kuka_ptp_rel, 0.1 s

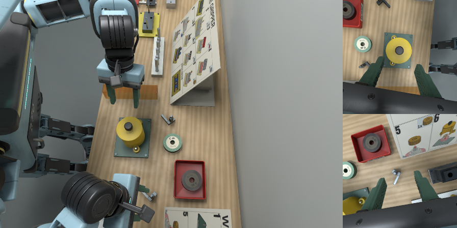R joints 116 77 -73 131 -98 97 68, 422 -364 185, 35 -11 -93, -28 -96 1, 54. L joints 118 8 -69 92 103 -93 157, 411 -82 242, -12 -33 -94, -93 36 -1, 60. Torso joints 432. Camera 480 -383 777, 10 40 -91, 98 -18 3

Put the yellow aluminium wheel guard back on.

END
